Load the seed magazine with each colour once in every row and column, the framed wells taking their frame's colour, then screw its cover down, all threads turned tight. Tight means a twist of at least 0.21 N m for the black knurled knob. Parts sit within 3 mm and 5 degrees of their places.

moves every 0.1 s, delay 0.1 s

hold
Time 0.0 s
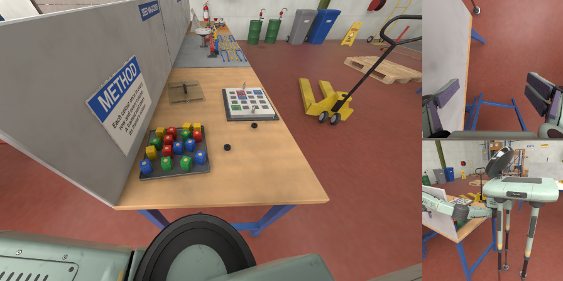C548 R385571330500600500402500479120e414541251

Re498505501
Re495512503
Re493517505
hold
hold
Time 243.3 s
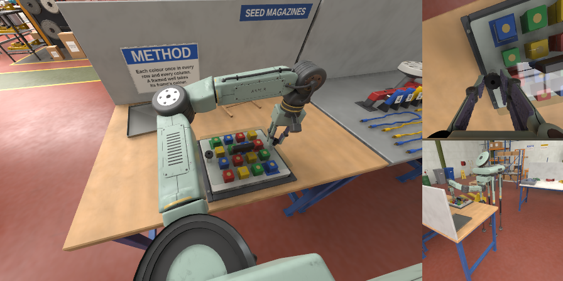C548 R563602344500600500401500516029e475558333

R499500499500557500500
R499500499500556500500e500499500
R498500499500556500500e499493498
R498500499500557500500
R499500500500556501500e501507502
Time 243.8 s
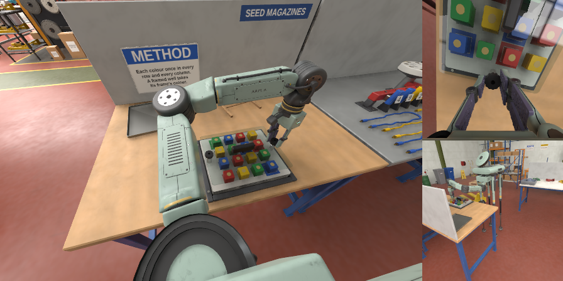C548 R563602344500600500464500593029e475557333

R499500500500556501500e500495499
R499500500500556500500e499496499
R499500500500555500500e500501500
R499500500500556500500e500497499
R499500500500555500500e498498499
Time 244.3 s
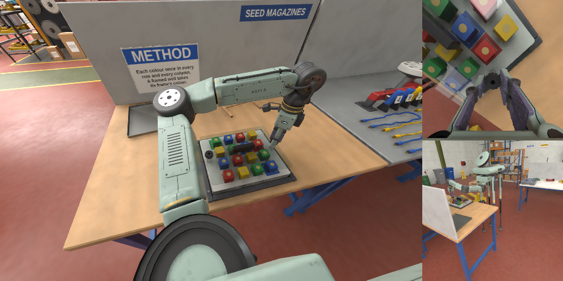C548 R563602344500600500561500579029e475558333

R499500500500555500500
R499500500500556500500e500500500
R500500500500557500500e500496499
R500500500500556500500e500504501
R500500500500556500500e499501500
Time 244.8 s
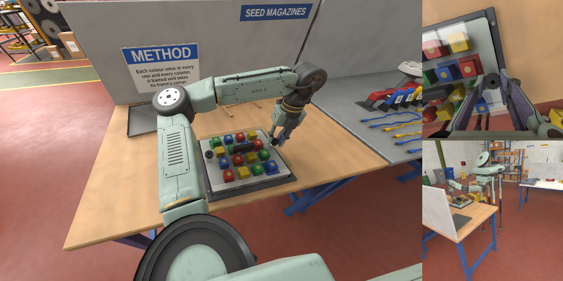C548 R563602344500600500599500489029e475557333

R500500500500555500500e497494498
R500500500500556500500
R500500500500552500500e501508502
R500500499500534500500
R500500499500513500500
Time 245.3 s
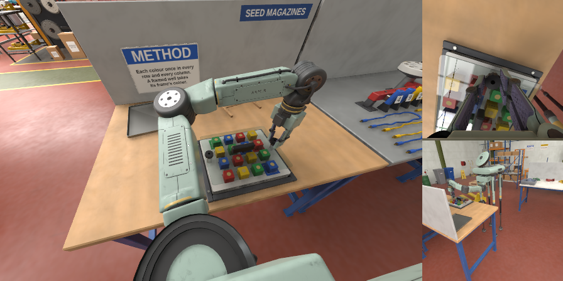C548 R563602344500600500544500410029e475559333

hold
hold
R500500499500499500510
R500500499500499500508
hold
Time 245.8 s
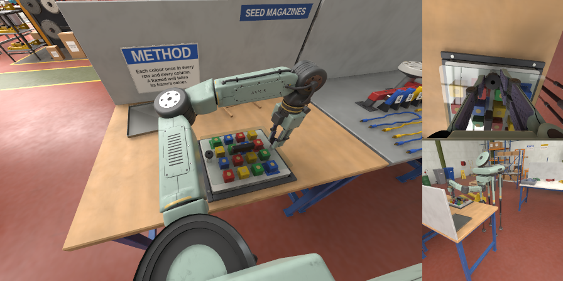C548 R563602344500600500533500406029e475559333

hold
R500500501500496500500
R500500500500477500500
R500500500500457500500e497490497
R500500500500447500500
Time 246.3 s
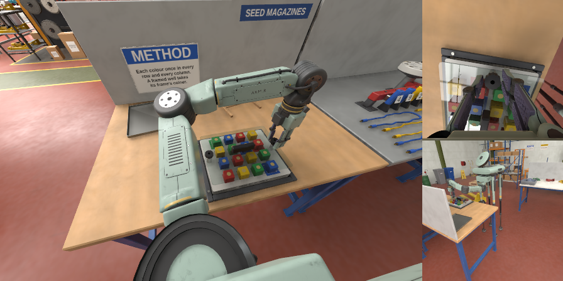C548 R563602344500600500546500411038e475559333

R500499500500443500500e498486496
R500500500500443500500
R500500500500444500500e498484495
R500500500500444500500
R500500500500444500500e499483494
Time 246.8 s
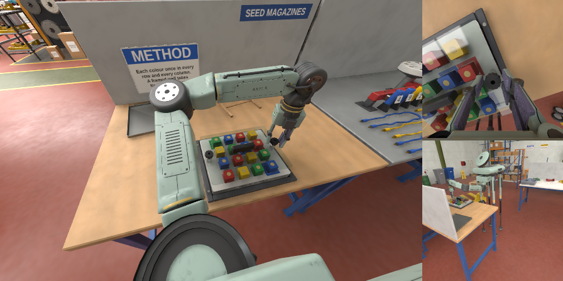C548 R563602344500600500598501481038e475552331

R500500500500443500500
R500500500500444500500e499498499
R500499500500445500500
R500500500500444500500e499504501
R500500500500445500500
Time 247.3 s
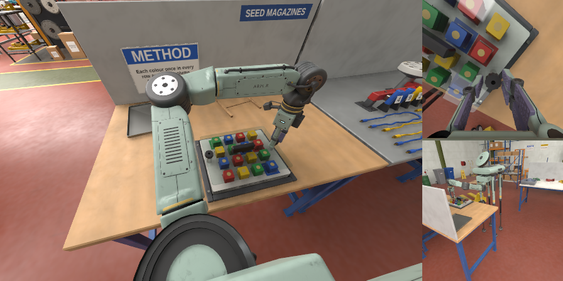C548 R563602344499600500558501581038e475547330

R500501500500444500500
R500500500500444500500e499500500
R500499500500444500500
R500500500500444500500e500502501
R500500500500444500500e500501500
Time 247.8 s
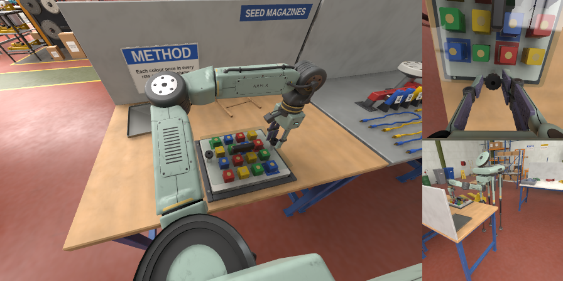C548 R563602344500600499461501592038e474547329

R500501500500445500500
R500500500500444500500e500502501
R500499500500444500500
R500500500500444500500e500505502
R500500500500444500500
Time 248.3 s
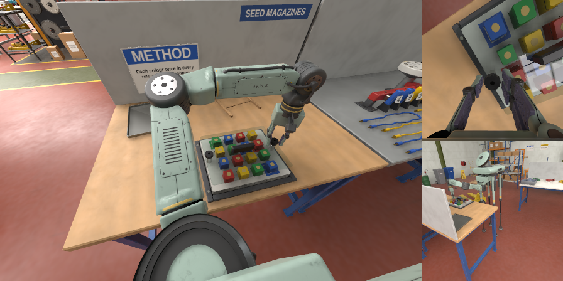C548 R563603344500600500401500514038e474547329

R500500500500444500500e500497499
R500500500500444500500e500501500
R500500500500444500500
R500500500500444500500
R500499500500449500500
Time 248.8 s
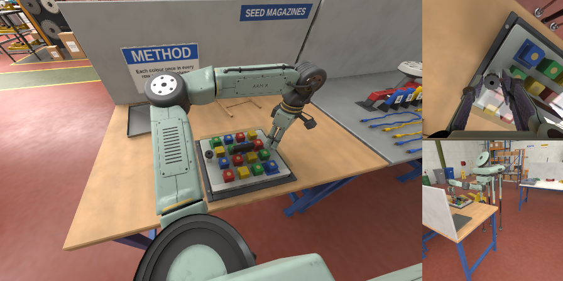C548 R563602344500600500437500422038e474547329

R500500500500466500500e500488495
hold
hold
R500500500500500500480
hold
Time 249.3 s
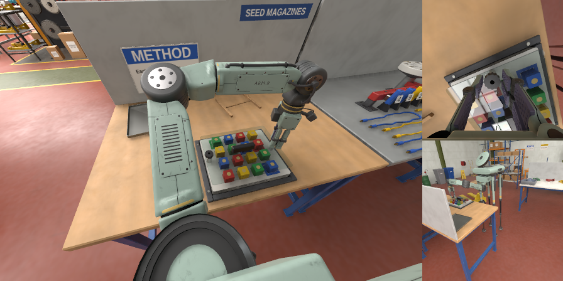C548 R563602344500600500482500402038e474542327

hold
hold
hold
hold
R500500499500504500500
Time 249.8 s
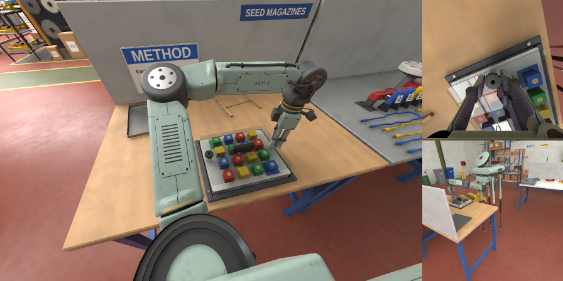C548 R563602344500600500482500402030e474542327

R500500499500523500500
R500500499500544500500e499515506
R500500499500554500500
R500500499500556500500e499516506
R500500499500557500500
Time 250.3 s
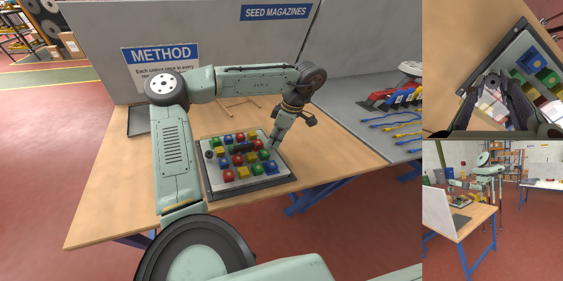C548 R563602344500600500444500417030e474547329

R499500499500557500500
R499500499500558500500e501516505
R499500499500558500500
R499500499500556500500e502514504
R499500499500556500500e502511503
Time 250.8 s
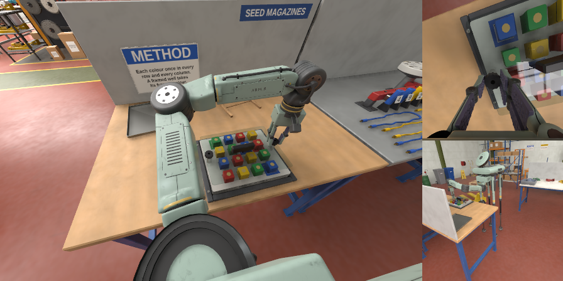C548 R563602344500600500401500516030e475556332

R499500499500557500500e501499500
R499500499500557500500e499497499
R498500499500557500500
R498500499500557501500e500501500
R499501500500556501500e500495499
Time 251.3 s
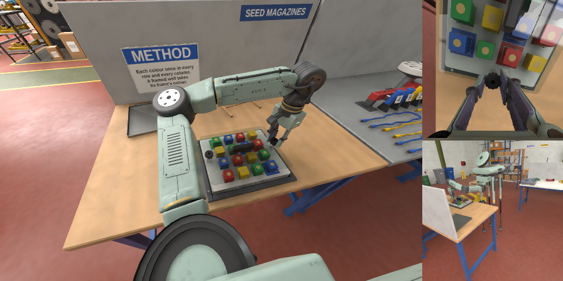C548 R563602344500600500463500593030e475559333

R499501500500557501500e500500500
R499501500500556500500e499497499
R499501500500557500500e500496499
R499501500500556500500e501503501
R499501500500557500500e500505501
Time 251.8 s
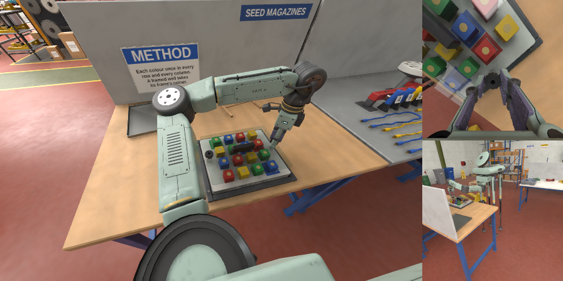C548 R563602344500600500560500580030e475557333

R499501500500556500500e499496499
R499501500500557500500e499497499
R499501500501555500500
R500501500500557500500e500500500
R500501500500556500500e499496499
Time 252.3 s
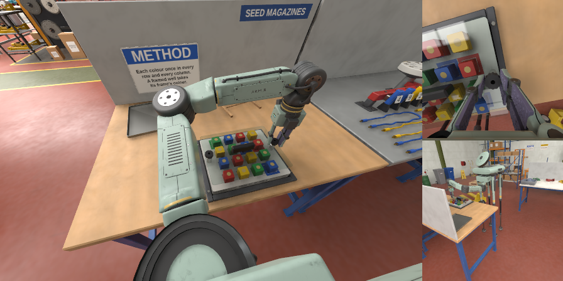C548 R563603344500600500600500499030e475559333

R500501500500556500500
R500501500500557500500e501512503
R500501500500552500500
R500501500500533500500
R500501499500512500500
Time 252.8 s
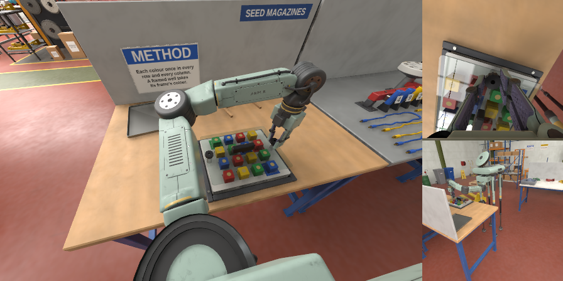C548 R563603344500600500543500410030e476561334

hold
hold
R500500500
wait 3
R500500500500500500510
R500500500500500500508
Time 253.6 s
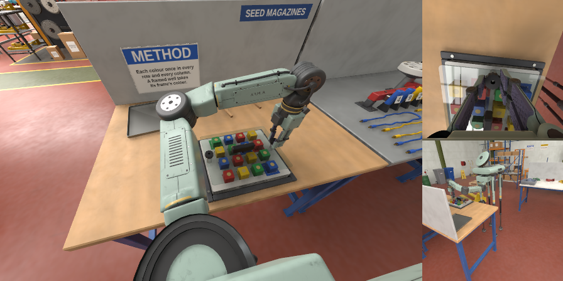C548 R563603344500600500533500406030e476562334

hold
hold
R500499500500491500500
R500499500500471500500e498492498
R500500499500453500500
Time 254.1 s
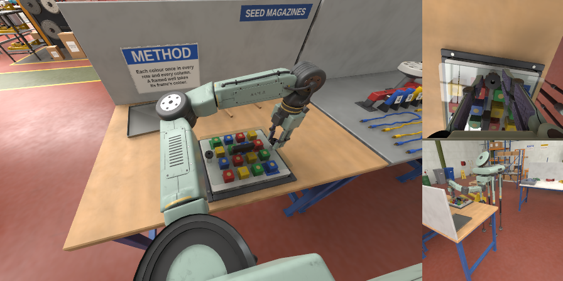C548 R563603344500600500543500410038e476562334

R500500499500445500500e498488497
R500500500500444500500
R500500501500443500500e498486496
R500500500500445500500
R500500499500444500500e499486496
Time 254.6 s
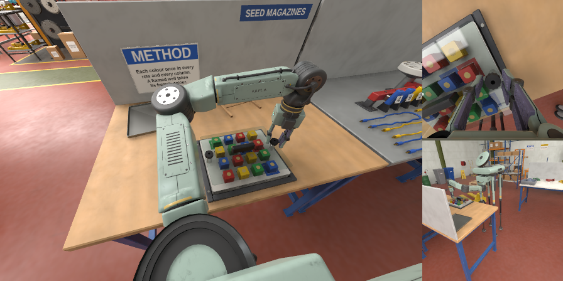C548 R563603344500600500599500487038e475556332

R500500500500444500500e499483495
R500500500500445500500
R500500500500444500500e499484494
R500500500500444500500e499492497
R500500500500444500500e499499499
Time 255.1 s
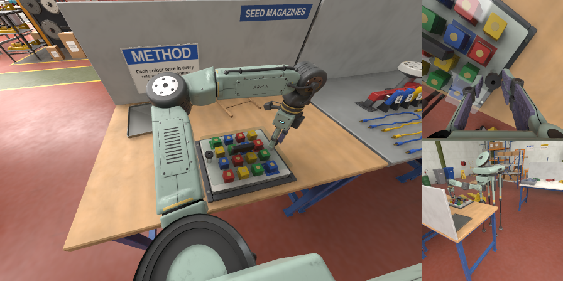C548 R563603344499600500562500578038e475548330

R500500500500444499500
R500500500500445500500e499501500
R500499500500444500500
R500500500500444500500e500502501
R500500500500444500500e499503501
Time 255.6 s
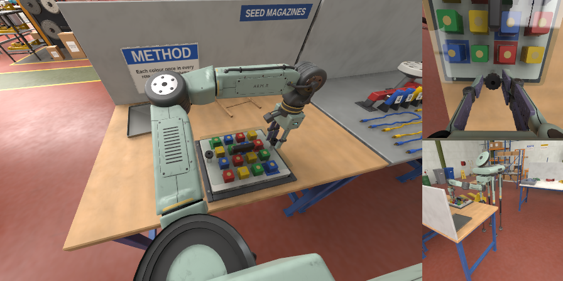C548 R563603344500600500464500593038e474547329

R500501500500445500500
R500500500500443500500e500500500
R500499500500443500500
R500500500500444500500e499502501
R500500500500445500500e499503501
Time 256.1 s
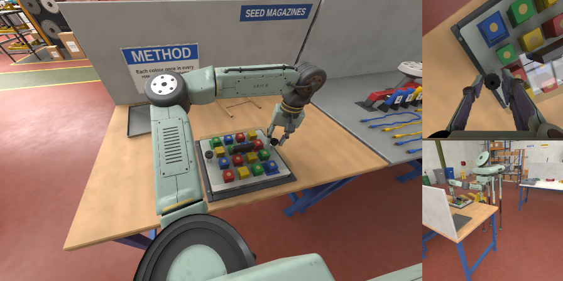C548 R563603344500600500402500519038e474547329

R500501500500444500500
R500500500500444500500e498502500
R500499500500444500500
R500500500500443500500
R500500500500444500500
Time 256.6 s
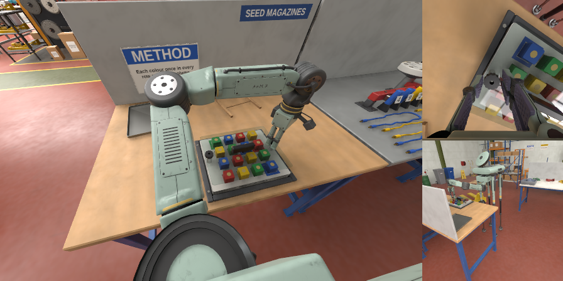C548 R563603344500600500434500425038e474547329

R500500500500453500500e500485494
R500500501500474500500
hold
hold
R500500500500501500480
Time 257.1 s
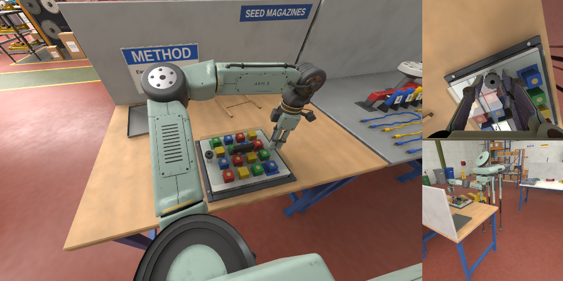C548 R563603344500600500482500402038e474542327

hold
hold
hold
hold
hold
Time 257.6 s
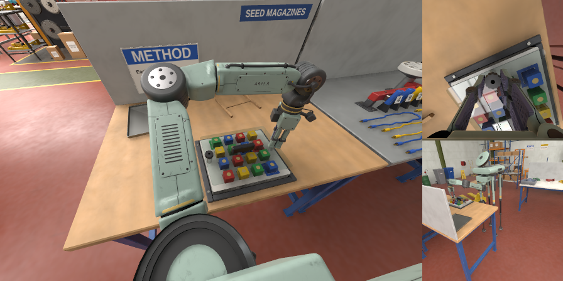C548 R563603344500600500481500402030e474542327

R500500499500508500500
R500500499500529500500
R500500499500548500500e499515506
R500500499500555500500
R500500499500557500500e499517506
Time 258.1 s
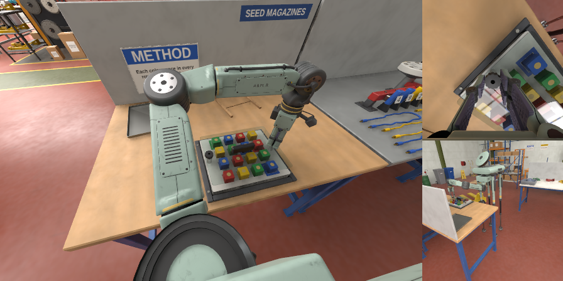C548 R563603344500600500438500421030e474546329

R500500498500556500500
R500500498500556500500e500516505
R499500498499558500500
R499500498499557500500e500514504
R499500499499556500500
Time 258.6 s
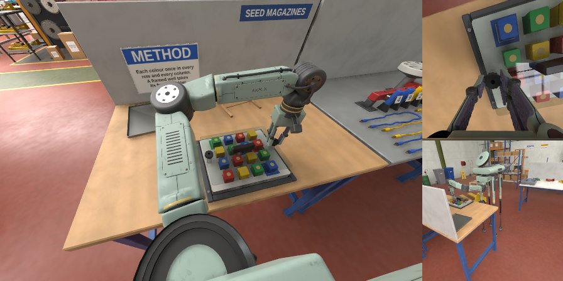C548 R563603344500600500400500502030e475555332

R499500499500556500500e501512503
R499500499500557500500e500504501
R498500499499557500500e499497499
R498500499499557500500
R498500499500556501500e500500500
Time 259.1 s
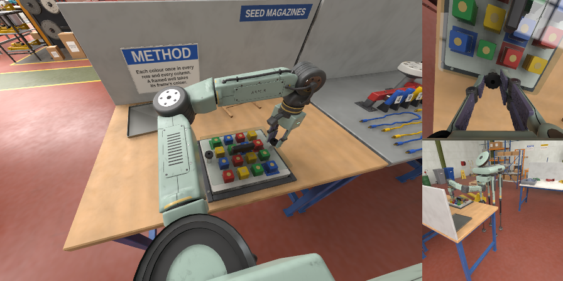C548 R564603344500600500460500592030e475558333

R498500500500556501500e499493498
R498500500500557501500
R498500500500557501500e500504501
R498500500500556500500e499494499
R499500500500556500500e499496499
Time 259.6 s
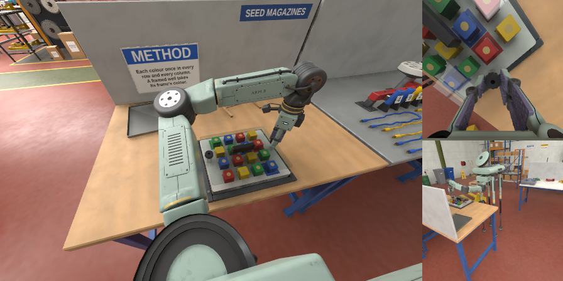C548 R563603344500600500557500582030e475559333

R499500501500556500500
R499500501500556500500e500497499
R499500501500556500500e499493498
R499500501501555500500
R500500501501555500500e501507502
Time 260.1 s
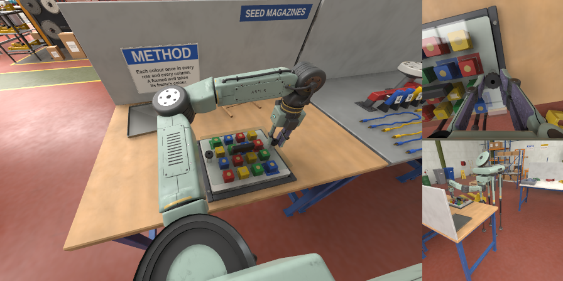C548 R563603344500600500600500503030e475558333

R500500501500556500500e499496499
R500500500500556500500e499496499
R500500500500556500500
R500500500500547500500e501509502
R500500500500527500500
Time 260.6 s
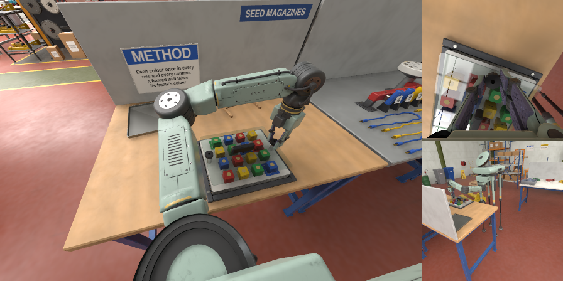C548 R563603344500600500555500416030e475560333

hold
hold
R500500500500500500510
R500500500500500500508
hold
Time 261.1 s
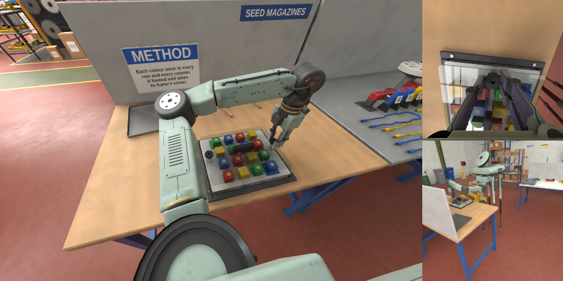C548 R563603344500600500533500406033e475561334

hold
R500500500500499500500
R500500500500482500500
R500500500500460500500e499491498
R500500500500448500500
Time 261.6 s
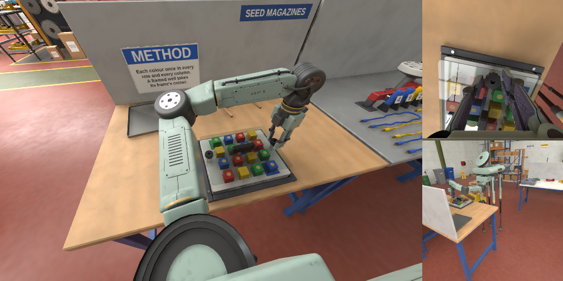C548 R563603344500600500550500413038e475561334

R500500500500445500500e498486496
R500500500500446500500
R500500500500446500500e499485496
R500500500500446500500
R500500500500446500500e499484495
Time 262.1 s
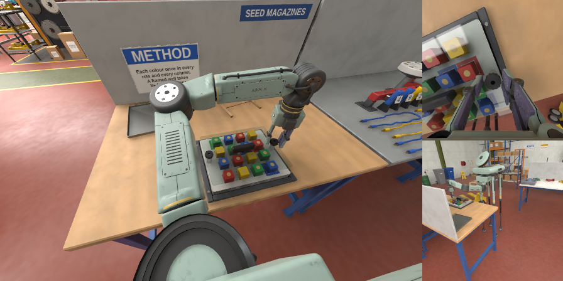C548 R563603344500600500600500496038e475554332

R500500500500446500500
R500499500500446500500e500485494
R500500500500445500500e500497499
R500500500500446500500
R500500500500446500500e500499500
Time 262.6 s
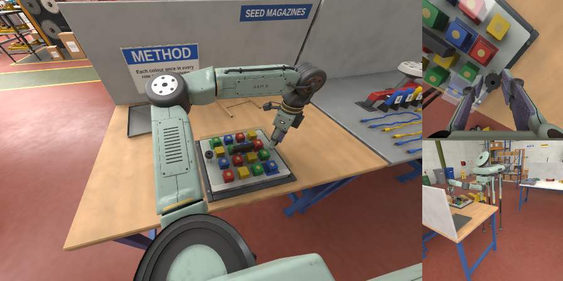C548 R563603344500600500558500582038e474548330

R500500500500445500500e500501500
R500500500500446500500
R500500500500445500500e500501500
R500499500500445500500
R500500500500445500500e499501500
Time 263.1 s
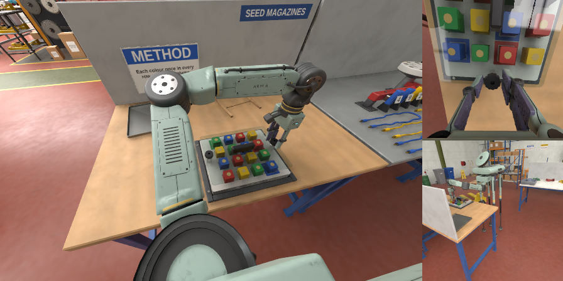C548 R563603344500600500462500592038e474547330

R500500500500446500500e499504502
R500501499500446500500
R500500500500446500500e500500500
R500500500500445500500
R500500500500445500500e499501500
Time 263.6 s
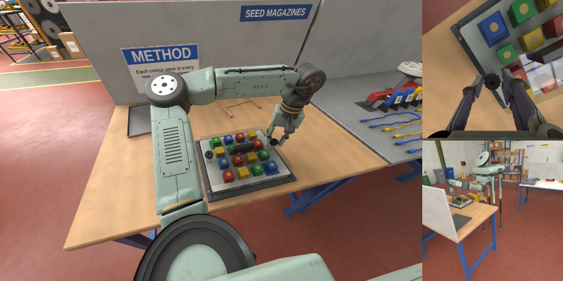C548 R563603344500600500402500517038e474547330

R500500500500445500500e499504501
R500500500500445500500
R500500500500448500500e500500500
R500499500500463500500e499506502
R500500500500484500500
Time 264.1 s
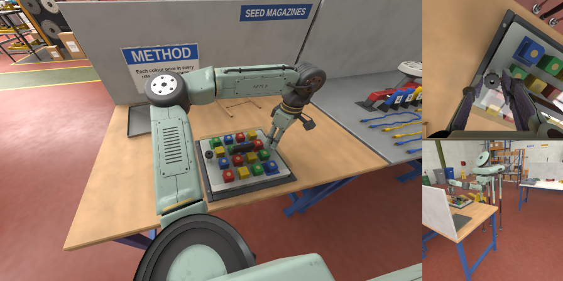C548 R563603344500600500430500428038e474547330

hold
R500500500500500500480
hold
hold
hold
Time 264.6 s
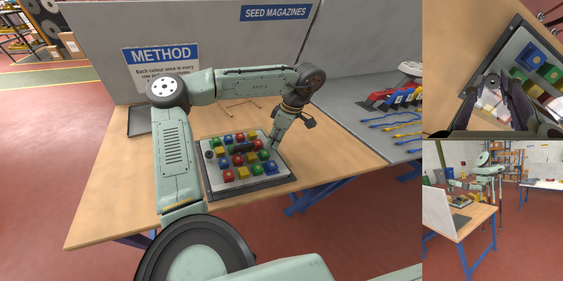C548 R563603344500600500435500424030e474549330

hold
hold
R499500499500502500500
R499501499500518500500
R499501499500538500500
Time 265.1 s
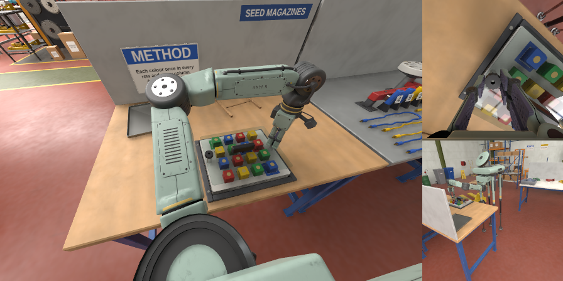C548 R563603344501600500435500424030e474549330

R499501499500550500500e501514505
R499501499500553500500
R499501499500554500500
R499501499500554500500e502513504
R499501500500554500500
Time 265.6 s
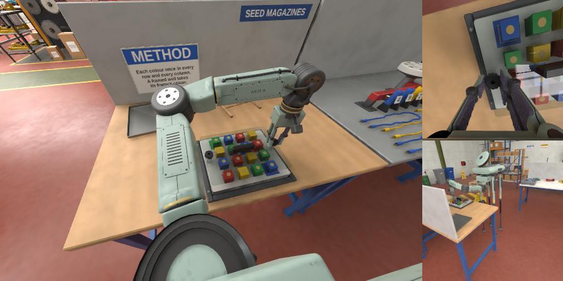C548 R563603344500600500400500498030e475557333

R499501500500555500500e501505501
R499501500500553500500e499494498
R499501500500554500500
R499501500500553500500e501506502
R499501500500553500500e499496499
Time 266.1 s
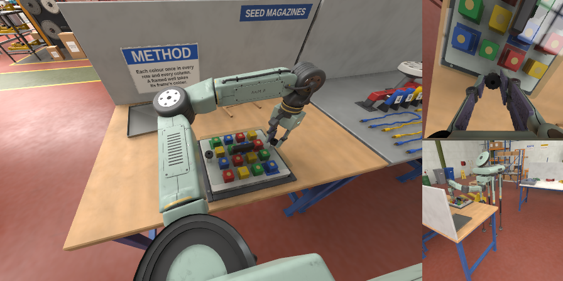C548 R563603344500600499443501582030e475558333

R499501500500554500500e499495499
R499501500500554500500
R499501500500553500500e501504501
R499501500500553500500e498494498
R499501500500553500500
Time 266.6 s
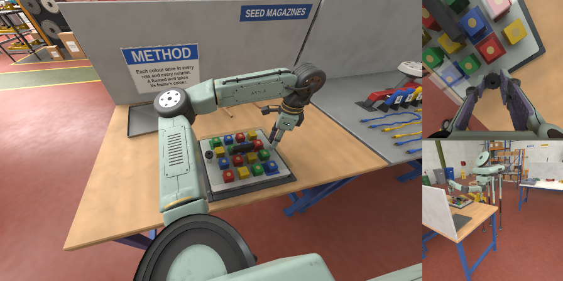C548 R563603344500600500545501589030e475559333

R500501500500553500500e500505501
R500501500500552500500e499495499
R500501500500553500500e499496499
R500501500500554500500
R500501500500552500500e500505501
